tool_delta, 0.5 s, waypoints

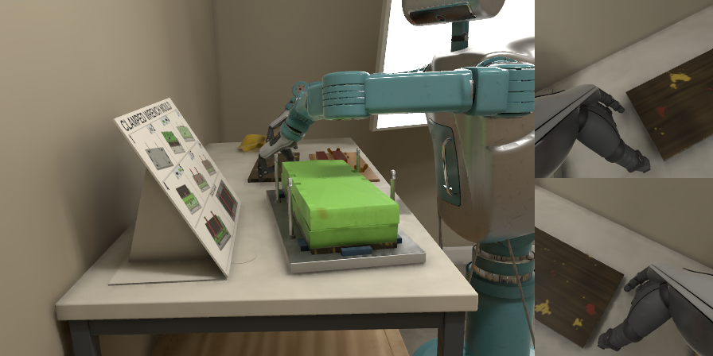R 38 308 1719, 9 93 -35, -99 12 7, 56, tips 15 -1 125, 15 95 125, 6 44 74. L 15 309 1293, 14 93 33, 99 -13 -5, 57, tips 15 2 125, 17 -96 126, 6 -44 74. Base. Camera 1136, -1 24 97, 100 5 0

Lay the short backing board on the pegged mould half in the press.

R494496505486500496498t500501500i500497500m500500499 L494504504514500504496t500497499i499504499m500500501
